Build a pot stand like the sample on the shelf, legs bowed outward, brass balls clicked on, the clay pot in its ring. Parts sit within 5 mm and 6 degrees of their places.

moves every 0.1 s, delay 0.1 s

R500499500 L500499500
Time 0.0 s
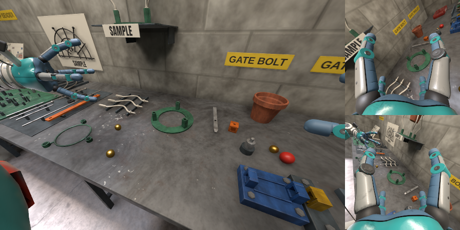C536 R544503277443507582576542549126t500427623i572500623m500572623r428500623e599534175 L440521330593506537538486408126t500573623i573500623m500427623r427500623e411547247 E533535

B497500504
B488500514
B476499530
R496497495 L496498495 B464499544
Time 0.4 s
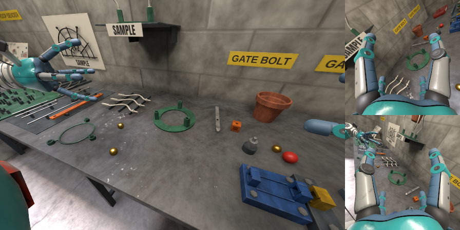C536 R545503277443507582576543549126t500427623i572500623m500572623r428500623e599534174 L440521330593507537538486408126t500573623i573500623m500427623r427500623e412547248 E533535

L496498495 B455500555
L498498498 B447500567
R500499501 B442499579
B439499587
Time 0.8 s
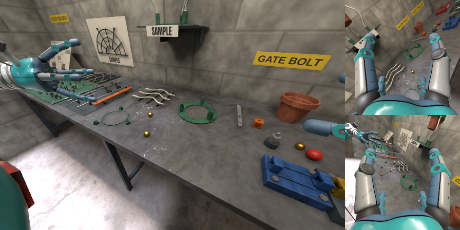C536 R544503277443507582576543549126t500427623i572500623m500572623r428500623e599534175 L440521329593506537538486408126t500573623i573500623m500427623r427500623e411547247 E533535

B439500588
L500499500 B441500592
R500500502 B446499590
B454499580
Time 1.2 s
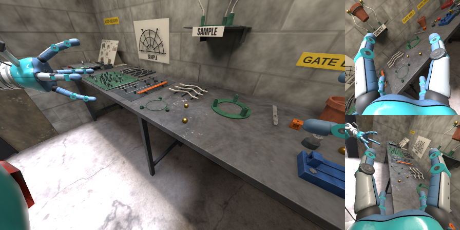C536 R544502278443507582576542549126t500427623i572500623m500572623r428500623e600534175 L440521329593506537538486408126t500573623i573500623m500427623r427500623e414547251 E533535

B463500566
L502500503 B473499550
R502499501 B486499532
L503499501 B498499518
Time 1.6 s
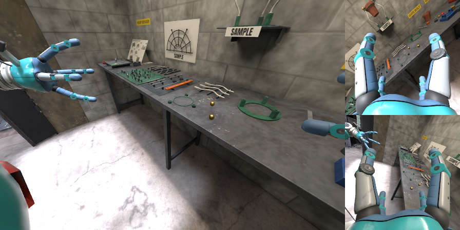C536 R544503278443507582576542549126t500427623i572500623m500572623r428500623e599534176 L440521330593506537537486408126t500573623i573500623m500427623r427500623e412547247 E533535

B509498510
R502500502 B519498512
L502500503 B529498516
B538497520
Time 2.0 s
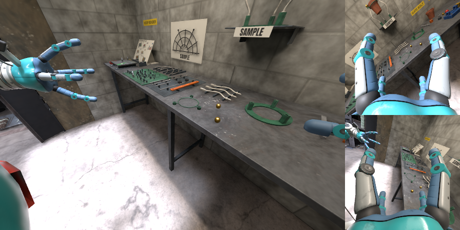C536 R544502277444507582576542549126t500427623i572500623m500572623r428500623e599534173 L440521330593506537538486408126t500573623i573500623m500427623r427500623e411547246 E533535

B547498526
B554498535
L500500501 B559499539
R500499501 B563500543
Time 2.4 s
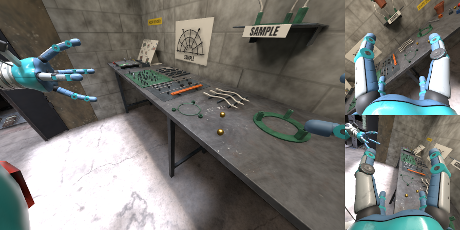C536 R544502277443507582576542549126t500427623i572500623m500572623r428500623e599534175 L440521330593506537538486408126t500573623i573500623m500427623r427500623e411547247 E533535

B567501546
L500499501 B568502546
B568503547
R499499500 B566504544
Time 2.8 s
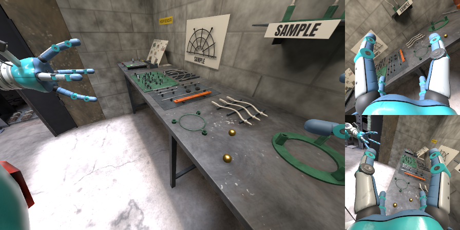C536 R544502277443507582576543549126t500427623i572500623m500572623r428500623e596534170 L440521329593506537538486408126t500573623i573500623m500427623r427500623e410547245 E533535

R499499500 B562505537
B557505530
B551506522
B544506514
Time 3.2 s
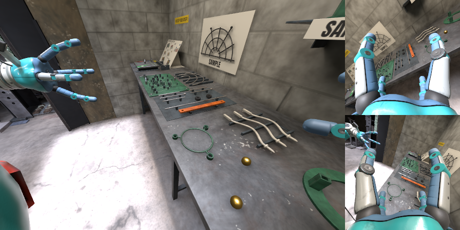C536 R544503278443507582576543549126t500427623i572500623m500572623r428500623e599534175 L440521329593506537538486408126t500573623i573500623m500427623r427500623e411547246 E533535

R500499498 L500499499 B535506505
B526507498
B516507489
B507508483
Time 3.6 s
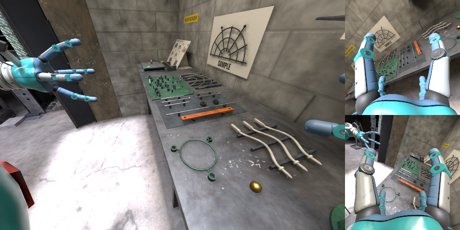C536 R545503277443507582576543549126t500427623i572500623m500572623r428500623e599534174 L440521329593507537538486408126t500573623i573500623m500427623r427500623e410547245 E533535

B502507481
B501507478
L500499501 B501506469
R501499501 B501506458
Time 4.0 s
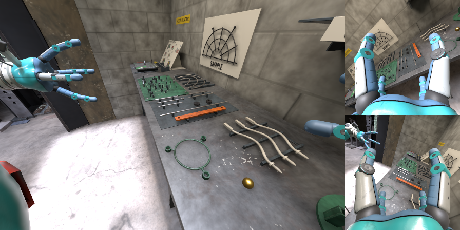C536 R545503277443507582576542549126t500427623i572500623m500572623r428500623e600534176 L440521330593506537537486408126t500573623i573500623m500427623r427500623e411547246 E533535

B501506448
L500499500 B501505439
B502504431
R501499500 B502503425
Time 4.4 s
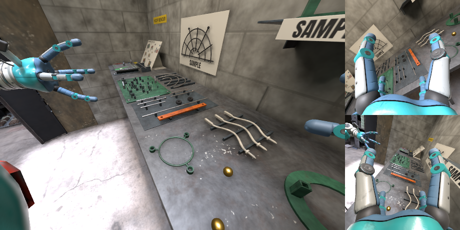C536 R545502277443507582576542549126t500427623i572500623m500572623r428500623e601534178 L440521330593506537537486408126t500573623i573500623m500427623r427500623e411547245 E533535

L501499500 B502502421
R500499499 B502501420
B503500422
B503499424
